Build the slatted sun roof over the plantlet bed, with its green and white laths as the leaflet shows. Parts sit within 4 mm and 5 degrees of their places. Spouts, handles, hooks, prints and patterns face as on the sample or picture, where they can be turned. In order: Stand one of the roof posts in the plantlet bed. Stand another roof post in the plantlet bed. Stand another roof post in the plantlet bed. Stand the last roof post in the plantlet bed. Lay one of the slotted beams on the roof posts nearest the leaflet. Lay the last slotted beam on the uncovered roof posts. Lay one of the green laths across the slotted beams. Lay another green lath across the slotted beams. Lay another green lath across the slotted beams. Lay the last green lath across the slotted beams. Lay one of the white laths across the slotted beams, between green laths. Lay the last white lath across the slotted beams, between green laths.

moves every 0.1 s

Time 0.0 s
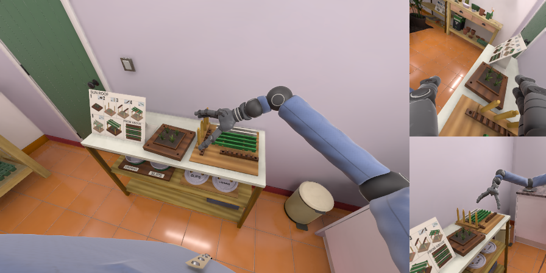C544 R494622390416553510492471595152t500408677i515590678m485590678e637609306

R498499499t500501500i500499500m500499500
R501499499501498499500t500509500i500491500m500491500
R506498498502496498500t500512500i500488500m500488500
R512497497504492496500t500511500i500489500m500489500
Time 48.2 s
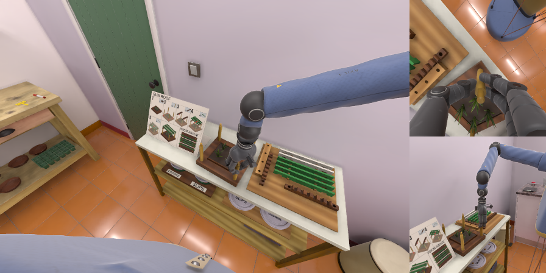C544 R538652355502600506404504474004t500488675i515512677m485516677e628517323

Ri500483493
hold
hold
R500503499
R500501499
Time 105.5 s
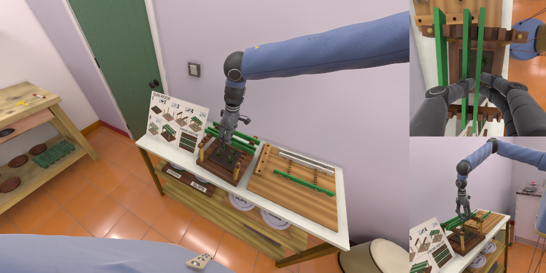C544 R528633387501600503443503418008t500484676i515514678m485514678e612510330

R499496500t500499499i500501499m500501499
R498494500t500498499i500502499m500502499
R498487499t500493500i500508500m500508500
R499478499t500492501
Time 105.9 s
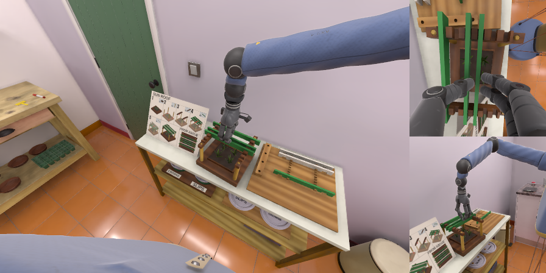C544 R528629387501600503443503418016t500479676i515518677m485518677e612508329

R503467498t500495501i500506501m500506501e503479490
R509461495t500502501i500499501m500499501e506472485
R524472490t500507498i500496499m500496499e513466477
R538488485499499500500t500503500i500498500m500498500e524476474
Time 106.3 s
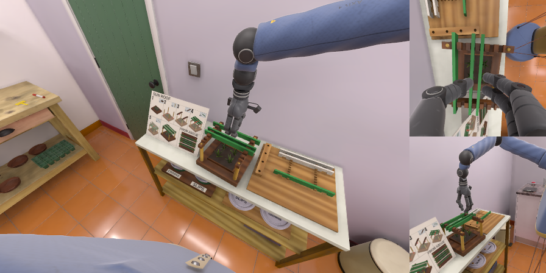C544 R536617384501600503443503418016t500481676i515519677m485519677e616496322

R544504483t500507498i500495499m500495499e533495477
R544515484499499500500t500513495i500490497m500490497e536508481
R544520484499498500500t500502500i500499500m500499500e535512481
R542519483t500495502i500503501m500503501e534513480
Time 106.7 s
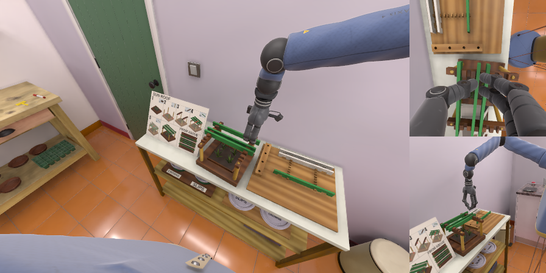C544 R556623377500600502445502416004t500488674i515514676m485514676e631496312

R542519483500499500500e533513479
R542518483500499500500e534516478
R542518483e535523478
R543519483499498499500
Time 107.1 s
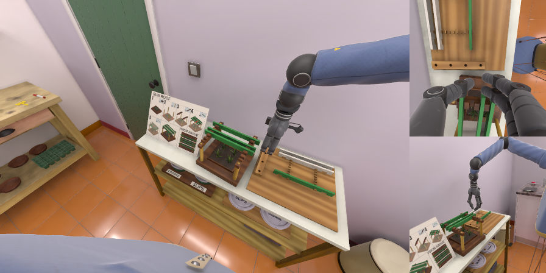C544 R575632370500600502447502415015t500481676i515518678m485518678e646503302

R543520484
R542519484500499500500
R541518483500499500500e527513473
R542519483e524512474
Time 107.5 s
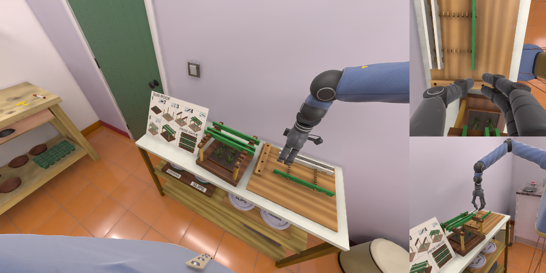C544 R592640363500600501448501414015t500481676i515518678m485518678e659509290

R542518484500499499500e523514474
R542519483499498500500e523514472
R542521484e521514473
R539524485500499499500e519518477
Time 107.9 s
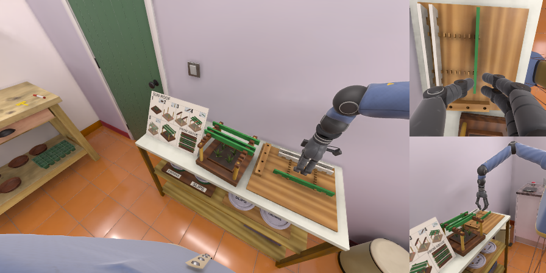C544 R614651356500600500450500413015t500481676i515518678m485518678e669514278

R533530487500499499500e515521484
R525535490e511523491
R514531494e508521495
R505522497e503516501
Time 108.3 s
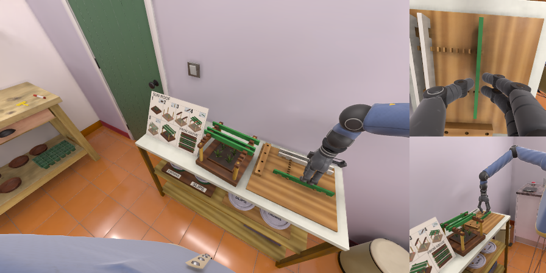C544 R623665352500600500451500413015t500481676i515518678m485518678e673523274

R500510499
R498502499
hold
hold
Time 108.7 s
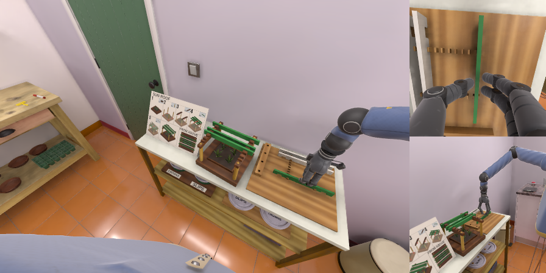C544 R623667352500600500451500413015t500481676i515518678m485518678e674525274

hold
R499505500500499500500
R499511500
R499513500
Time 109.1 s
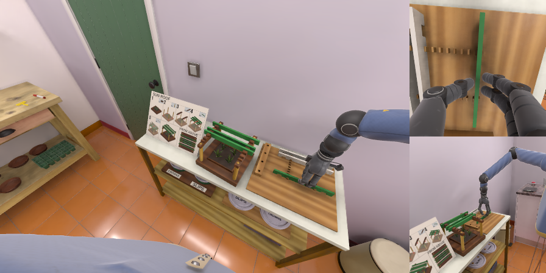C544 R624671352500600500452500413015t500481676i515518678m485518678e674527275

R499511500t500504500i500497500m500497500e504517499
R498506499t500505500i500496500m500496500
R499502499
Rt500505500i500496500m500496500
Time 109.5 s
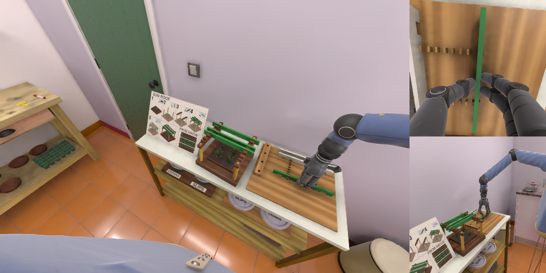C544 R623674352500600500452500412008t500485677i515515678m485515678e674531275

Rt500501500i500501500m500501500
Rt500510496i500493498m500493498
Rt500519490i500485494m500485494
Rt500526485i500479490m500479490
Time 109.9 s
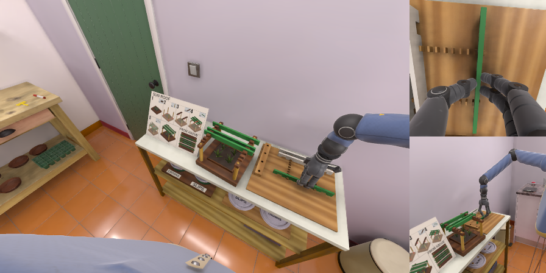C544 R624674352500600500452500412005t500487676i515514678m485514678e674531275

Rt500525487
R499493499i500479491m500479491
R499484499
R498471500
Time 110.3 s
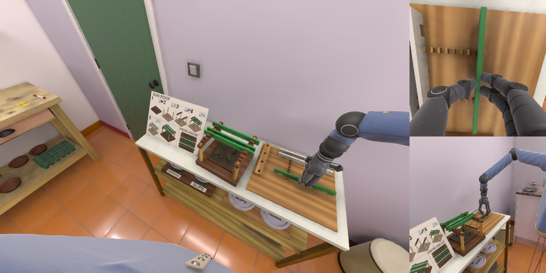C544 R624670352500600500452500413004t500488676i515514677m485514678e675530274

R498458500
R498449499e500473488
R499445500e499470487
R496444501e497470489
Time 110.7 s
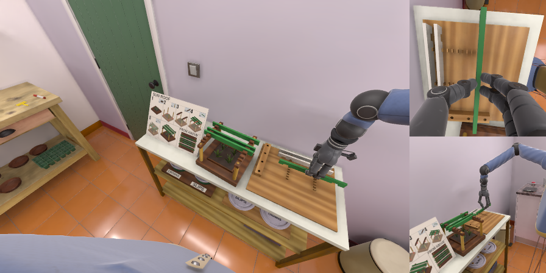C544 R623648352500600501452501412004t500488676i515514678m485514678e675518268

R493445502e495471491
R483450504499501500500e492474499
R469458506e487478511
R457470510499501500500e483483522
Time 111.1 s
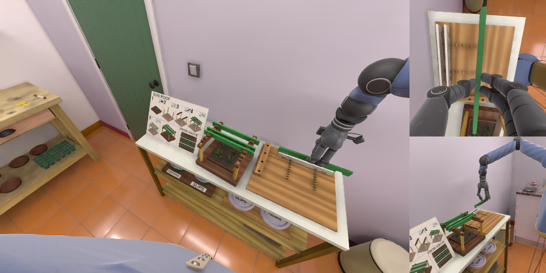C544 R616629354500600501451501413004t500488676i515514678m485514678e671506268

R450483512e480491531
R447492512499501500500e479496534
R446495512499502501500e477497535
R446496512e476498535
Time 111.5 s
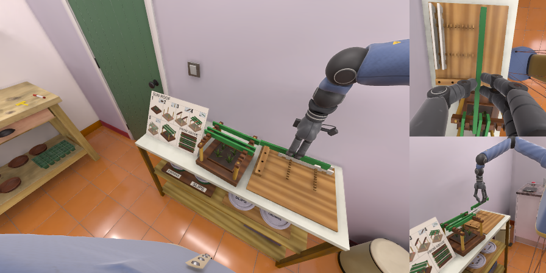C544 R591624360500600499449499414004t500488676i515514678m485514678e661501283

R446495512500501501500e474499535
R446496511500501501500e474502534
R445495512500501501500e471501534
R446495512500502500500e469500534
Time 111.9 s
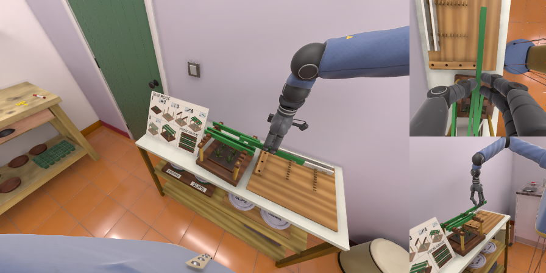C544 R568623365499600499447499415004t500488676i515514678m485514678e648500299

R446495512e468501533
R446496512500501501500e467502531
R446496511499501501500e466503530
R445496511499501501500e465503529
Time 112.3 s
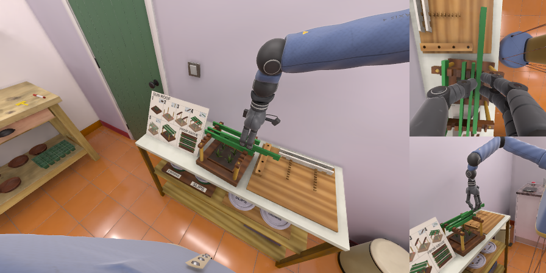C544 R544621370499600498446498416004t500488676i515514678m485514678e632499313

R445496512500502501500e463503528
R447498512e463504526
R451500511500501500500e464506524
R463505508e473509519
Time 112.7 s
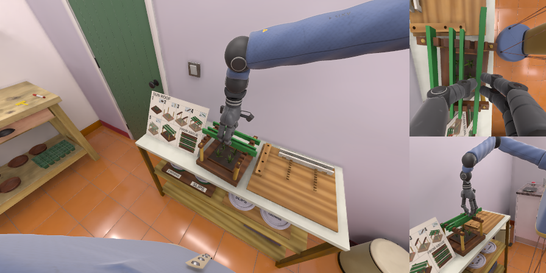C544 R523622375499600497444497417004t500488676i515514678m485514678e615500325

R480509504e488510511
R493509501501500501500e499510505
R499505499e502506501
hold
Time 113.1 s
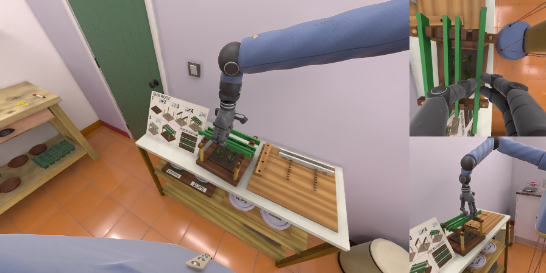C544 R520625376498600498444497417004t500488676i515514678m485514678e611503328

hold
hold
hold
hold
hold
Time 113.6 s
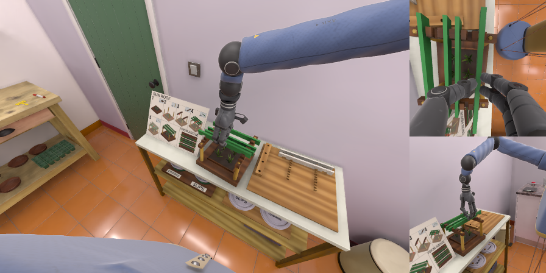C544 R520625376498600498444497417004t500488676i515514678m485514678e611503328

hold
R499500499
hold
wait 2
R498503499
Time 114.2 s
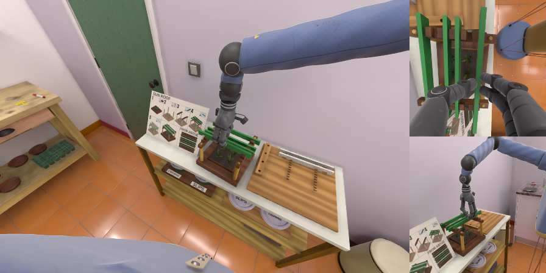C544 R520625376498600498444497417004t500488676i515514678m485514678e611503328

R498507499500501500500t500523488i500479490m500479490
R499510500
R499511500
R498513499
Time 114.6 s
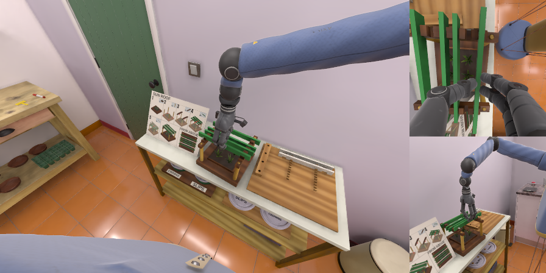C544 R520629376498600498443497418004t500487676i515514677m485513677e611506329

R498514499
R499512499
R499509499
R499505499
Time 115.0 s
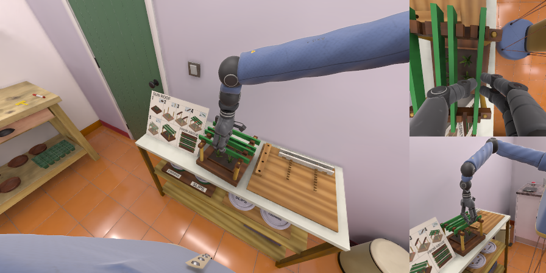C544 R520635375498600498443497418004t500487676i515514677m485513677e611510330

R498502499
hold
hold
Rt500518492i500484493m500484493
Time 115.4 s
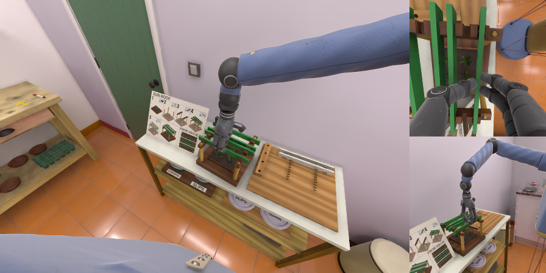C544 R520636376498600498443497418004t500487676i515513677m485513677e611511331

R499500499t500506498i500494498m500494498
Rt500499500i500501500m500501500
Rt500498500i500502500m500502500
Rt500497500i500503500m500503500
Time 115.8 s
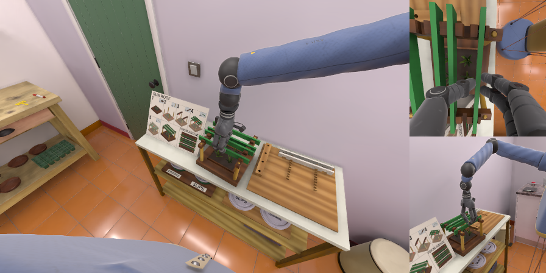C544 R520636376498600498443497418008t500485676i515515678m485515678e611510330

Rt500497500i500504500m500504500
Rt500492500i500507500m500507500
Ri500505500m500505500
hold
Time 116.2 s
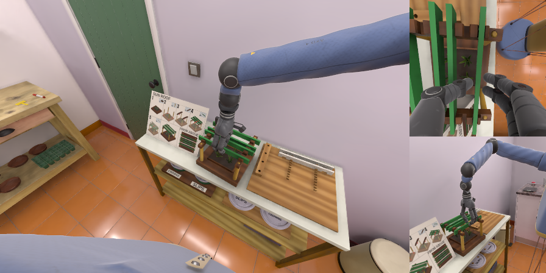C544 R520636375498600498443497418021t500477676i515521678m485521678e611511330

hold
hold
R499498500m500501500
hold
R498497500
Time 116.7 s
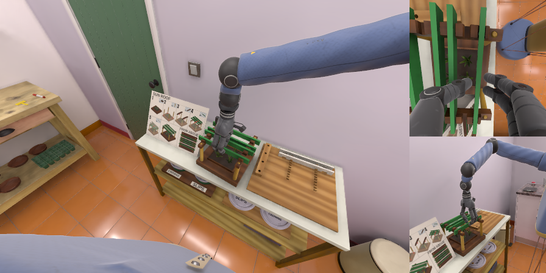C544 R520635376498600498443497418023t500476676i515522678m485522678e611510330

R498495499
R498487499
R501479500t500503500i500497500m500497500e503487494
R512471501i500498500m500498500e510481488
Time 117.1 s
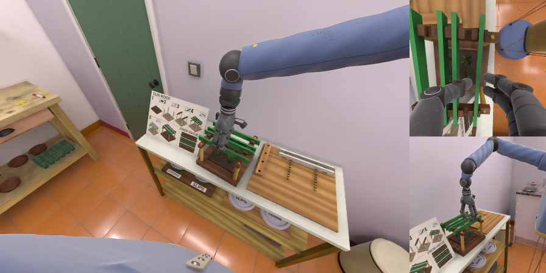C544 R521629376498600498443497418021t500478676i515521678m485521678e612507329

R525469501500499500500t500511496i500492497m500492497e519480482
R538481501t500501500i500499500m500499500e528489480
R548496501500499500500t500509497i500493498m500493498e533498479
R552505502t500497502i500502502m500501502
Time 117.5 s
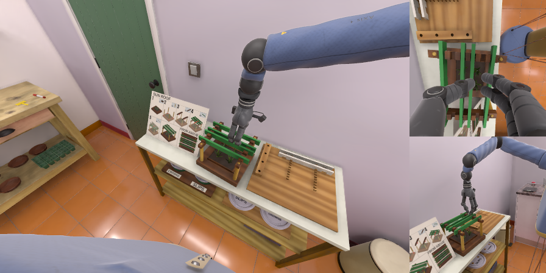C544 R540623377497600498444497417009t500485674i515516676m485516676e624501320

R551508502500499499500t500504499i500497499m500497499
R551508502500498499500t500495503i500503502m500502502
R551508502t500497502e529504479
R551508501501499499500m500502501
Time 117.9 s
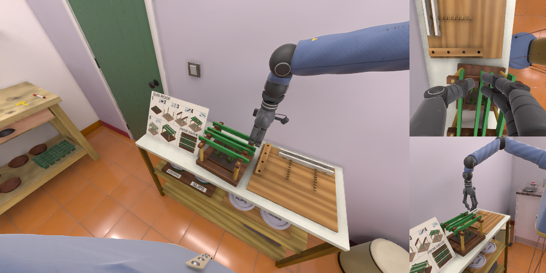C544 R563627378498600498446497416014t500482677i515517678m485518678e637503310

R552508502501499499500
R552508502500499499500t500499500
R551508502500499499500e521505481
R551508502501499499500e520504480
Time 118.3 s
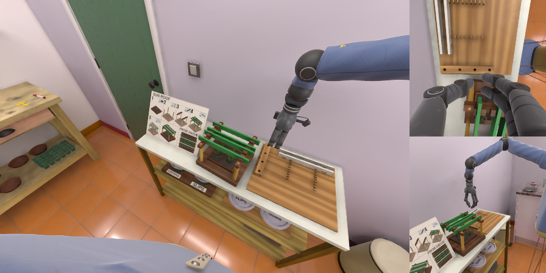C544 R586632379498600499448498415015t500481677i515518678m485518678e648506301

R551508502501499499500
R551508501501499499500
R552508502501499498500
R551508502500498499500e514506485
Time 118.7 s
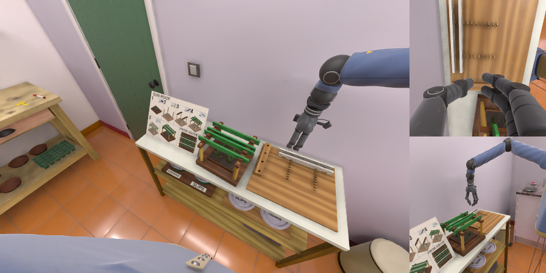C544 R610636380499600499449499414015t500480677i515518678m485518678e657508292

R551508502500498499500e513506486
R550510502e513509487
R549515501501499499500e512513490
R542526501e510518495
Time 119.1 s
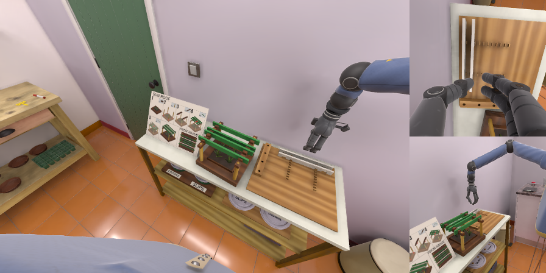C544 R630641381499600499451499413015t500480677i515518678m485518678e663511286

R533536501
R519544501501500498500
R508547500e508543505
R501538500e507541504
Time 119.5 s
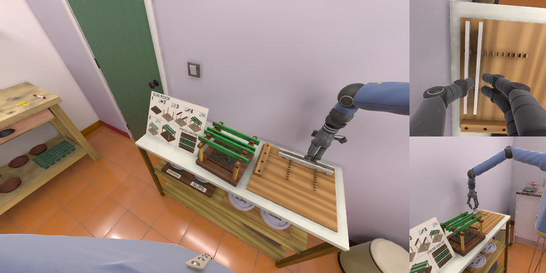C544 R640662381500600499451500413015t500480677i515518678m485518678e666525287

R499526499e503525503
R498512499
R497503499
hold
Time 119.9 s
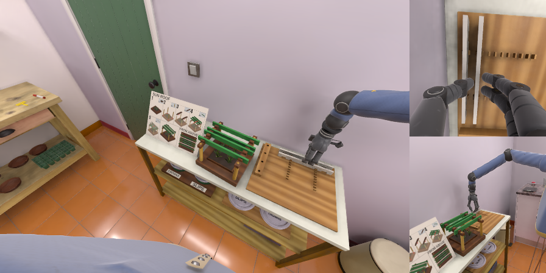C544 R640667381500600500451500413015t500480677i515518678m485518678e666530288

hold
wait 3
R498498500
hold
hold
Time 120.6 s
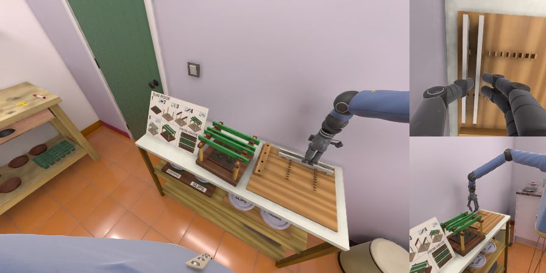C544 R640667381501600500451500413015t500480677i515518678m485518678e666530288

hold
R499504500
R499510500
R499513500500499500500
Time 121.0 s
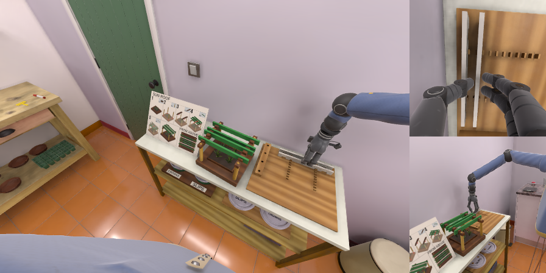C544 R640671382500600500451500413015t500480677i515518678m485518678e666532289

R499512500t500505500i500495500m500496500
R499507499
R499503499t500505500i500494500m500495500
Rt500501500i500499500m500495500
